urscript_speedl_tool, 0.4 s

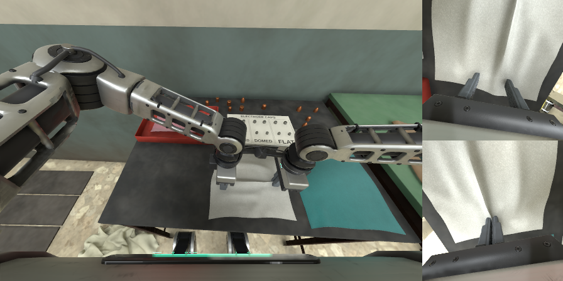R 208 439 173, 0 100 0, 9 0 100, 2. L 41 434 188, 0 100 0, -9 0 -100, 56. Base. Head 0 52. Camera 452, 0 79 61, 100 0 0

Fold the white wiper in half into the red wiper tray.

speedl(in_tool([0.000, 0.000, 0.000, 0.00, 0.00, 0.00]), a=5) # right
rq_move(250) # right
speedl(in_tool([-0.001, 0.000, 0.013, 0.00, 0.00, 0.00]), a=5) # left
rq_move(124) # left
set_base([0.000, 0.000, 0.000])
set_head([0.00, 0.00])
